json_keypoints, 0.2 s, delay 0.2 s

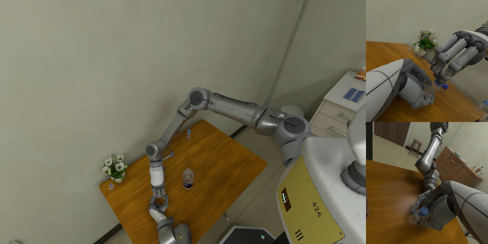R 593 -231 90, -3 1 -100, -12 99 1, 26, tips 15 30 134, 25 72 135, 7 73 135, -11 73 131. L 594 -224 32, -21 -95 -25, -97 22 0, 21, tips 15 -29 135, 26 -66 136, 8 -66 136, -12 -47 60. Camera 456 247 1017, 4 -74 -67, -100 -5 0
{"right": {"points": [596.5, -232.0, 210.3, 595.5, -253.7, 90.0, 590.0, -207.7, 90.6], "thumb": [15.1, 29.5, 134.2], "index": [24.8, 71.6, 135.5], "middle": [6.7, 72.7, 135.0], "ring": [-11.0, 72.8, 130.9]}, "left": {"points": [620.2, -110.8, 61.2, 574.3, -219.6, 31.6, 614.6, -228.8, 31.7], "thumb": [14.9, -28.7, 134.6], "index": [25.6, -66.2, 136.1], "middle": [7.7, -66.4, 135.7], "ring": [-11.5, -46.9, 60.2]}}

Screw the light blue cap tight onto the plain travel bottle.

{"right": {"points": [596.7, -231.9, 210.2, 594.9, -247.6, 90.0, 590.8, -213.9, 90.5], "thumb": [16.5, 36.2, 134.2], "index": [24.9, 66.2, 135.1], "middle": [6.7, 66.3, 135.0], "ring": [-11.0, 66.5, 130.8]}, "left": {"points": [620.3, -110.6, 60.8, 581.7, -221.1, 31.2, 607.5, -227.0, 31.2], "thumb": [17.9, -54.7, 126.6], "index": [23.3, -52.1, 131.1], "middle": [6.2, -52.9, 130.1], "ring": [-11.0, -46.2, 60.3]}}
